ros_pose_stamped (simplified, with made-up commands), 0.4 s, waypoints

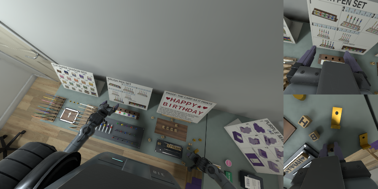R 72 -471 23, 0 0 -100, -50 -87 0, 23. L 312 300 229, 67 0 -74, 0 -100 0, 94. Base. Camera 210 14 1005, 30 8 -95, 26 -97 0
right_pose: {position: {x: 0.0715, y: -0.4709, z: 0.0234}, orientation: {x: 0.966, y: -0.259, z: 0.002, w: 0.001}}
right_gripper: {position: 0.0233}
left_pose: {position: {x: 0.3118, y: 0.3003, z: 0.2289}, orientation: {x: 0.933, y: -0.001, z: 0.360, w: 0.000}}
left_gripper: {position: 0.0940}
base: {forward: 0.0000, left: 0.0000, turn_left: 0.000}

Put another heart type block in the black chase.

right_pose: {position: {x: 0.0718, y: -0.4685, z: 0.0477}, orientation: {x: 0.966, y: -0.259, z: 0.002, w: 0.002}}
right_gripper: {position: 0.0143}
left_pose: {position: {x: 0.3120, y: 0.2999, z: 0.2289}, orientation: {x: 0.934, y: 0.001, z: 0.357, w: 0.001}}
base: {forward: 0.0001, left: -0.0001, turn_left: 0.000}
